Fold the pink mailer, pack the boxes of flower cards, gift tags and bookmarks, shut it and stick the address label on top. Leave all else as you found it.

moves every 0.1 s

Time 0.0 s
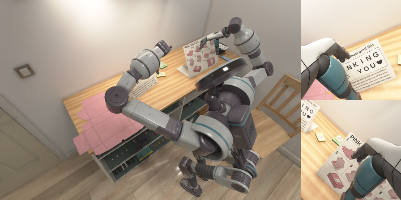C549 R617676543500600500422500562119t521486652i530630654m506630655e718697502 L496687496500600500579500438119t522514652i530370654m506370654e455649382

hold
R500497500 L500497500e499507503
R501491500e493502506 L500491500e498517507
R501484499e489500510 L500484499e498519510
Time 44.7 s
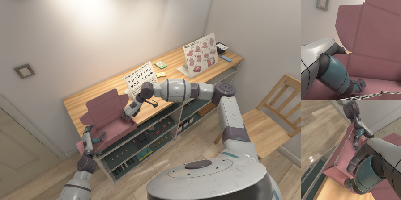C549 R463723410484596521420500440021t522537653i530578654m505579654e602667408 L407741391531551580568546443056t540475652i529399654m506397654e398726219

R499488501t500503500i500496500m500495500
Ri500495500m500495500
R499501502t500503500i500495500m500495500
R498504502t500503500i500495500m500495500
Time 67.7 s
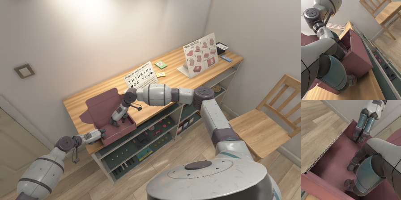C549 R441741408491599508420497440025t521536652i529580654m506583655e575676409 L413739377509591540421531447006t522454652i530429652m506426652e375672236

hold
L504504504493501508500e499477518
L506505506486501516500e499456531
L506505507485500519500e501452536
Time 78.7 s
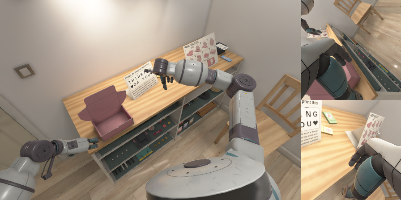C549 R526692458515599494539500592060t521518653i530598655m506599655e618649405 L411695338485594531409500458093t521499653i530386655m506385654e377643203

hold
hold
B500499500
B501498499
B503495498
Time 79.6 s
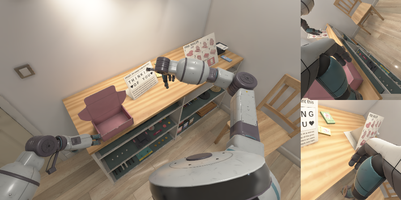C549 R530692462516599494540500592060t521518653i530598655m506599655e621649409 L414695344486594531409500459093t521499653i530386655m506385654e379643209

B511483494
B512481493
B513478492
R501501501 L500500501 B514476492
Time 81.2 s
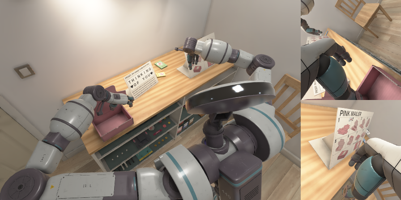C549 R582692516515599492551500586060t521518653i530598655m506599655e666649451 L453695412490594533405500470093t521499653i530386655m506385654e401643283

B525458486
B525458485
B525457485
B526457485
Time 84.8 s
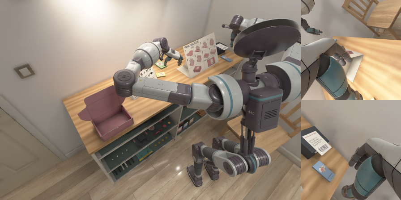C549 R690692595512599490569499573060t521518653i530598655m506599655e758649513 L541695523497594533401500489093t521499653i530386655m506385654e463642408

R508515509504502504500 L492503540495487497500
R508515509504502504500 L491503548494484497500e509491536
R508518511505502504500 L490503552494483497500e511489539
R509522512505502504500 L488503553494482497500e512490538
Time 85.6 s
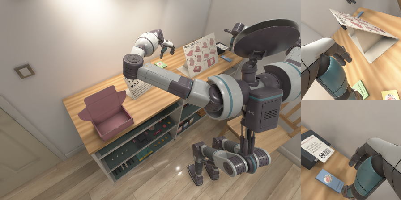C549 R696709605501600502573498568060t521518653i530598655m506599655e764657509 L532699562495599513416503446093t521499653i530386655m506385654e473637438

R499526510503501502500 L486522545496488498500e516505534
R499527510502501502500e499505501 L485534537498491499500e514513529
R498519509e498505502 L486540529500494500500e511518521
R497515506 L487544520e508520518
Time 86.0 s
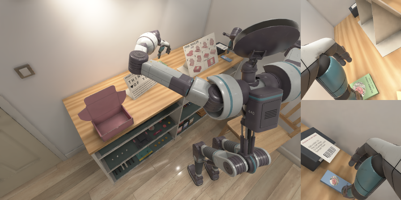C549 R696719609498600505574498567060t521518653i530598655m506599655e763659510 L527711578496600507425502434093t521499653i530386655m506385654e479642451

R496513504 L490537513
R497511504501500500500 L493527508
R499508502 L496515504
L499505502
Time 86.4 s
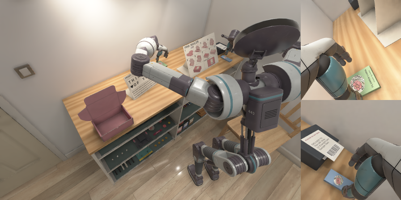C549 R695724611498600505574498567060t521518653i530598655m506599655e761661511 L523723582496600508425502434093t521499653i530386655m506385654e481648455

R500500499 L500499500
R500500499 L500500499500500500500
hold
hold
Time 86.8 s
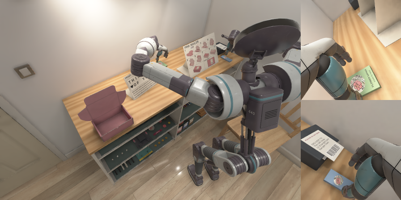C549 R695724611498600505574498567060t521518653i530598655m506599655e761661511 L523723582496600508425502434093t521499653i530386655m506385654e481648455

R499500500
hold
R499499500 L500500500
hold
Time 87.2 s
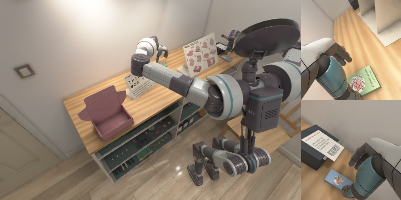C549 R694724611498600505574498567060t521518653i530598655m506599655e761661511 L523723582496600508425502434093t521499653i530386655m506385654e481648455

hold
hold
R501512501 L500511502500501500500
R501523501 L501522504500502500500
R501530501 L501530505e505514509
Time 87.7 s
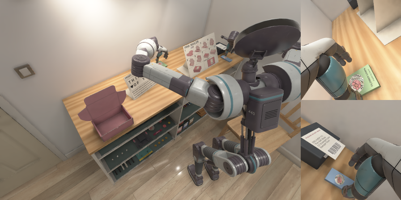C549 R695728611498600505574498567060t521518653i530598655m506599655e761663511 L523727583496600508424502435093t521499653i530386655m506385654e481651456

R500528502500499500500 L501529505500501500500e504513506
R501525500 L500526502e503512505
R501522499t500503500i500498500m500498500 L500523500t500497500i500502500m500502500e502512503
R500519500t500507500i500495500m500494500 L500519500t500494500i500505500m500506500e502509502
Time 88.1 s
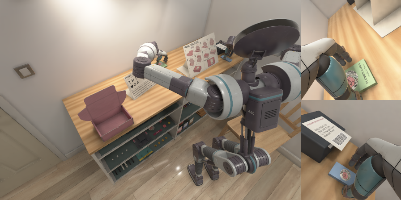C549 R695739611498600505573498568059t521519653i530598655m506598655e760667511 L524738584496600508423502436092t521498653i530386655m506386654e483656459

R500518500t500510500i500492500m500491500 L500518500t500491500i500508500m500509500
R500511500t500511500i500490500m500490500 L500511500t500490500i500510500m500510500
R501510500t501506500i500494500m500494500 Lt500496500i500501500m500501500
Rt501510498i500494499m500497499 Lt501487500i500505500m500502500
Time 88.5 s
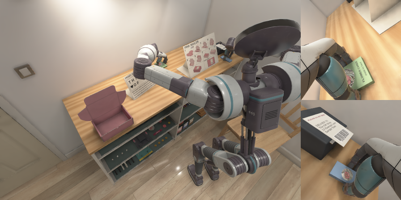C549 R694741611497600505573499568043t522525653i530588655m506588655e759668511 L523741583495600508424502436078t520493653i530394655m506394654e483658459

Rt501521495i500489497m500496498 Lt503477499i499512499m500505499
Rt502529493i500484496m500493498 Lt503469498i499518499m500509499
hold
Rt503528493i500484496m500492498 Lt503468496i500518498m500511499
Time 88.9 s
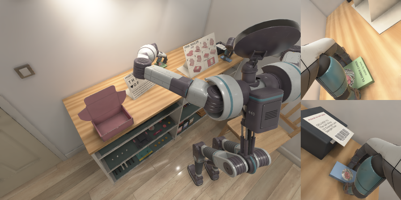C549 R694742611496600505573499568039t521527653i530586654m506586653e759668511 L523741583495600508424501436074t520490653i530397655m505396654e483658460

R502508502i499484496
R503504500t503529493 L501502502
R505498498i499484496 L501496502i500517499m501509499
R508487494 L501484502t502471497i500516499
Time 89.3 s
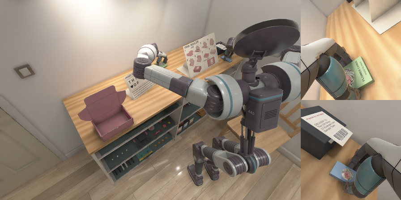C549 R695741610497600504573499568038t522528653i529587654m506586654e760668511 L524741584496600507423501436073t521489653i530396655m506396654e483657459

R510474489e512487491 L500472501t502474498i500515499m500509499
R511463485 L500462499t501475498m500509499e497481495
R511463484 L500464497t501476498i500514499m500508499e498481497
R506477490 L500476499t501477498
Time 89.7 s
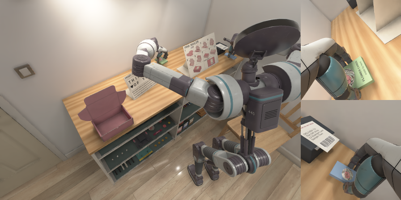C549 R700727604498600506573498568038t522528653i529587654m506586654e766662506 L524726584496600509423502436073t521490653i530396655m506396655e482651458

L500492501
R500502501
hold
R500497498500499500500 L500498500
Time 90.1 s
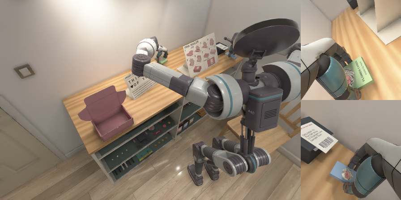C549 R700727604498600505573498568038t522528653i529587654m506586654e767662505 L523726584496600508423502436073t521490653i530396655m506396655e482650457

R498487491499491499500 L501486498
R496476484499481498500 L502473497
R494464476498471497500 L503459495500501500500e498479495
R492457470498464497500 L505452492e497474491
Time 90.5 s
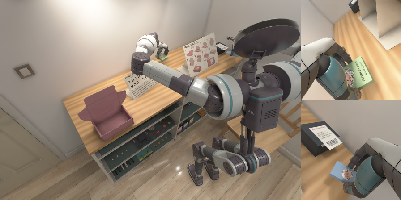C549 R698716597501600503549497587038t522528653i529587654m506586654e773659499 L524714583496600508423502436073t521490653i530396655m506396655e481646456

R488457468498458496500 L509452485501502501500
R484463469498454495500 L512460476501504501500
R480472473499452495500e519491473 L517471467502506502500e486486473
R477480477500452496500e514492479 L520484459503508502500e484489469
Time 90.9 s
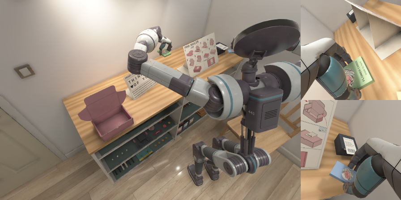C549 R691702585508600504486497599038t522528653i529587654m506586654e783655487 L530699572494599512419502441073t521490653i530396655m506396655e478638448

R474488480500452496500e509496486 L524493453503509502500e484494467
R472493483501452496500e504499494 L524497451503510502500e485499468
R471495486502452497500e500499500 L524499452503510502500e487500470
R470497489503453497500t501527493i500482495 L524500453503510502500e489500472
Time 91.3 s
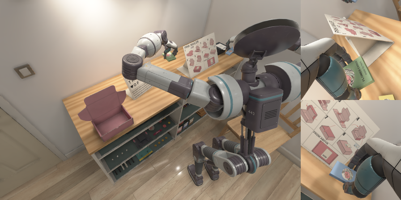C549 R680698579509599513426498568038t522528653i529587654m506586654e785653484 L540697552492598518412502453073t521490653i530396655m506396655e471636434

R469497491504454498500 L524498454502509502500e490501473
R469500493504455499500 L524499453502509502500e491503474
R467500494504454499500 L523499453503510502500e491502472
R467500496504454499500 L523499454503510501500e492502473
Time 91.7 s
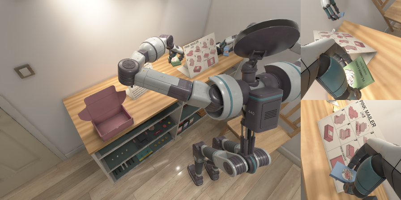C549 R667698576501597524400498509038t520528653i530587654m506587654e780654490 L550696533492597524406501465073t521490653i530396655m506396655e467636422

R470500497503460499500 L519500461502508501500e494501478
R477501498502470499500 L514500471501506501500
R486501499501482500500 L509500484
R495501500 L504500494
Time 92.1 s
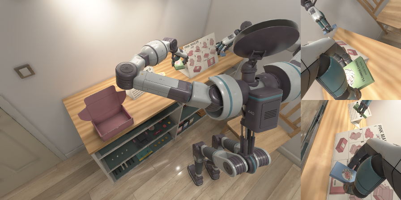C549 R658698575492596526404500472038t520528653i530587654m506587654e772656500 L555696523492596527404500472073t521490653i530396655m506396655e465637415

hold
hold
hold
Rt503527493 B499501501
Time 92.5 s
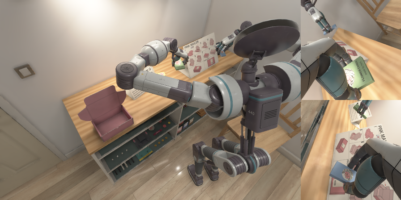C549 R658698575492596526404500472038t520528653i530587654m506587654e772656500 L555696523492596526404500472073t521490653i530396655m506396655e465637415

B498504502
B496507503
B494510504
B492513506
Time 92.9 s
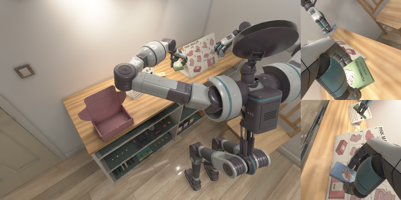C549 R654698573492596526404499471038t520528653i530587654m506587654e769656499 L552696520492596526404500471073t521490653i530396655m506396655e463637412

B490516507
B488518508
B487521510
B485524511
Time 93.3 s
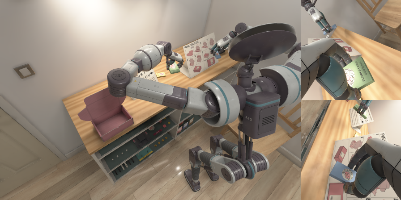C549 R643698566491596526405499469038t520528653i530587654m506587654e761656496 L542696510491596526405500468073t521490653i530396655m506396655e457637401

B483527512
B482529513
R499499499501500500500 B481531515
B479532515
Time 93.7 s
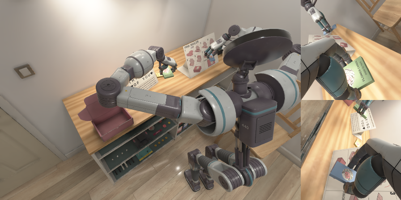C549 R626698555490596526406500465038t520528653i530587654m506587654e747656490 L527696495490596526407500464073t521490653i530396655m506396655e447637384

Rt504527493 B478534516
B477536517
B476538517
B475539518
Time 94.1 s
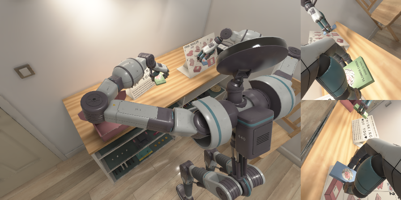C549 R607698541489596525408500460038t521528653i530587654m506587654e731656482 L511696476489596525408500460073t521490653i530396655m506396655e436637361

B475540518
B474540519
B474541519
B474541519
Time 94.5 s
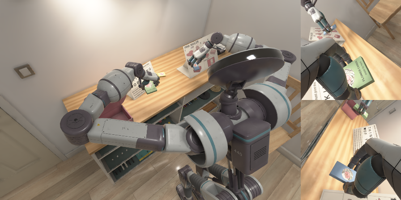C549 R585698524487596525410500455038t521528653i530587654m506587654e713656472 L493696454488596524411500455073t521490653i530396655m506396655e425637335

B474541519
B474541519
B474541519
Lt500476498 B474540518
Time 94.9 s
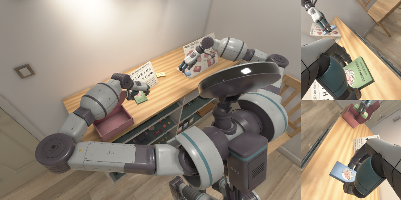C549 R565698506486596524413500451038t521528653i530587654m506587654e695656460 L476696431487596524413500450073t521490653i530396655m506396655e415637309

B475539518
B476538518
B477536517
B478535516
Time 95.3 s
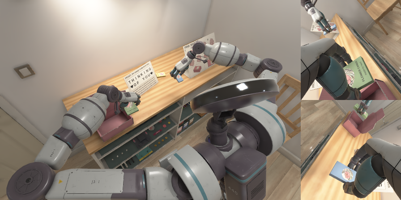C549 R547698488485596523416500446038t521528653i530587654m506587654e679656449 L462696409485596523416500446073t520490653i530396655m506395655e407637283

B479533515
B480531515
B481529514
B483527513
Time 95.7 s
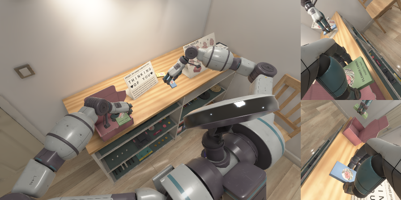C549 R533698472484596523418500443038t521528653i530587654m506587654e666656439 L452696390484596523418500442073t520490653i530396655m506395655e402637261

B484525511
B486523510
B488520509
B490516508
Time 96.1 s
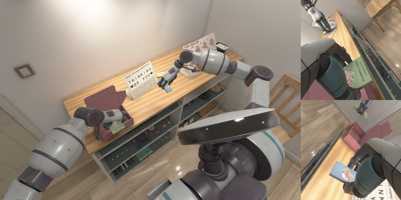C549 R523698461483596522420500441038t521528653i530587654m506587654e657656431 L444696376484596522420500440073t520490653i530396655m506395655e398637246

B491513506
B493511504
B495508503
B497505502
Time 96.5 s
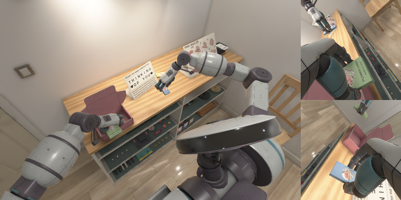C549 R519698456483596522420500440038t521528653i530587654m506587654e653656427 L442696370483596522421500439073t520490653i530396655m506395655e396637238

hold
hold
hold
hold
